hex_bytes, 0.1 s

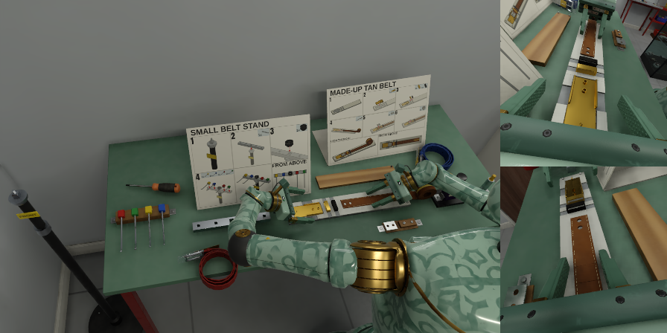R 472 1159 774, -82 56 -15, -18 0 98, 46. L 225 1147 730, 89 42 17, 18 0 -98, 110. Base. Camera 1188, 2 79 62, 100 -3 0

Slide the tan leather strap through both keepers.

8098067F7800800800944800800800800800800000800800800
